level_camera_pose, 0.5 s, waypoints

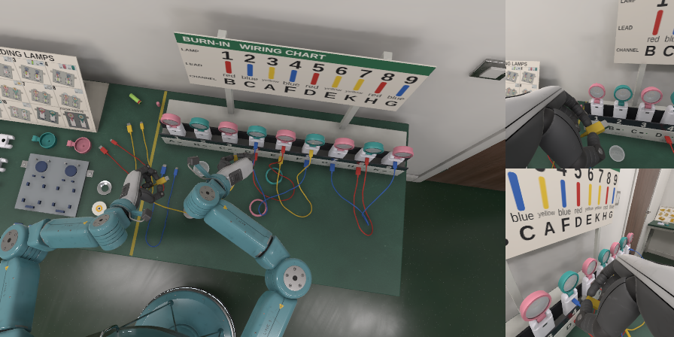R -41 1086 308, -13 79 60, 98 0 21, 2, tips 18 34 106, 18 57 108, 6 44 67. L -248 1088 233, 57 79 24, 38 0 -92, 5, tips 18 -32 106, 18 -60 108, 7 -44 68. Base. Camera 1357, 1 97 24, 100 -1 0
R490772327487579560598500521002t500500500i500500500m500500500 L438772308557579524538500408005t500500500i500500500m500500500 B500500500

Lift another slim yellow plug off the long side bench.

R490772327487579560598500522000t500501499i501497498 L438772308557579524538500408003t499500500i500502499 B504444500
